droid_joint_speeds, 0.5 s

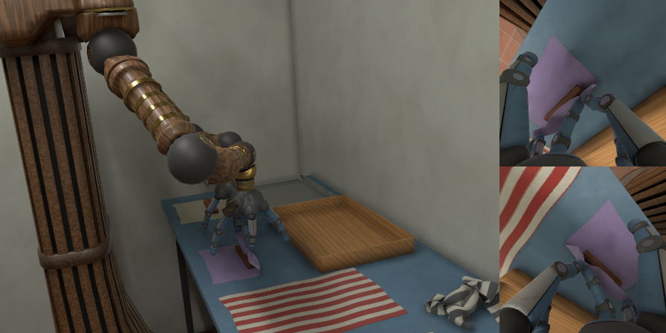R joints 74 63 -128 127 45 -80 -23, 409 -249 86, 0 0 -100, 0 100 0, 0, tips 0 -8 180, 115 0 177, 0 10 180, -115 0 177. L joints 28 37 -100 111 37 -101 -7, 407 -83 87, 0 0 -100, 0 100 0, 0, tips 0 9 180, 116 0 177, 0 -9 181, -116 0 177. Torso joints 513. Base. Camera 98 -1669 725, 22 94 -26, 97 -25 -8

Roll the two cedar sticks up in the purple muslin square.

[0.07, -0.02, -0.15, 0.02, -0.12, 0.05, 0.04, 1.00, 0.000, 0.000, 0.000, 0.000, 0.000, 0.000, 0.000, 0.000, 0.000, 0.000, 0.000, 0.000, 0.07, -0.06, -0.14, 0.02, -0.08, 0.04, 0.05, 1.00, 0.000, 0.000, 0.000, 0.000, 0.000, 0.000, 0.000, 0.000, 0.000, 0.000, 0.000, 0.000, 0.000, 0.000, 0.000, 0.000]
